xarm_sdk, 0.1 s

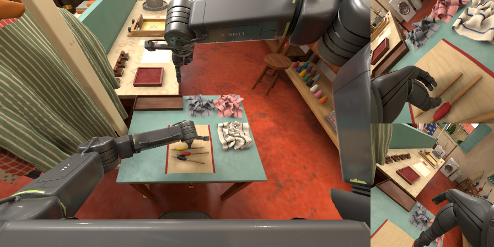R 569 20 1193, 0 0 -100, 100 0 0, 81, tips 13 -11 103, 20 89 104, 5 90 105, -9 34 55, -18 33 50. L 463 -19 838, -28 -1 -96, -96 -3 28, 22, tips 13 -22 104, 20 -58 106, 6 -56 105, -8 -34 56, -18 -33 50. Base. Head 0 54. Camera 128 0 1499, 58 0 -82, 0 -100 0
right.set_servo_cartesian([568.9, 20.3, 1192.6, -179.9, 0.0, 90.0])
right.set_gripper_position(850)
right.move_thumb(12.7, -10.6, 103.2)
right.move_index(19.7, 88.9, 104.3)
right.move_middle(5.4, 89.6, 105.3)
right.move_ring(-8.6, 33.8, 55.4)
right.move_little(-17.9, 33.0, 50.1)
left.set_servo_cartesian([463.3, -19.4, 838.2, 163.6, 0.0, -88.2])
left.set_gripper_position(235)
left.move_thumb(12.8, -22.5, 104.1)
left.move_index(20.1, -58.3, 105.9)
left.move_middle(5.6, -56.4, 105.2)
left.move_ring(-8.2, -33.6, 55.7)
left.move_little(-17.9, -33.1, 50.1)
base.move(0.0, 0.0, 0.0)
head.move(0.0, 54.5)

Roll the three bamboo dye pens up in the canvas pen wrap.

right.set_servo_cartesian([568.3, 20.4, 1192.8, -179.9, 0.1, 90.0])
right.move_thumb(12.5, -10.3, 103.3)
right.move_index(19.7, 89.0, 104.3)
right.move_middle(5.5, 89.6, 105.3)
right.move_ring(-8.8, 33.8, 56.0)
right.move_little(-17.1, 32.2, 50.7)
left.set_servo_cartesian([452.2, -4.6, 856.3, 167.5, -0.1, -88.7])
left.set_gripper_position(407)
left.move_thumb(12.8, -13.8, 104.1)
left.move_index(20.2, -64.4, 105.2)
left.move_middle(5.6, -64.8, 105.2)
left.move_ring(-8.2, -33.5, 55.7)
left.move_little(-17.7, -33.1, 50.2)
base.move(-0.1, 0.0, 0.0)
head.move(0.1, 54.4)
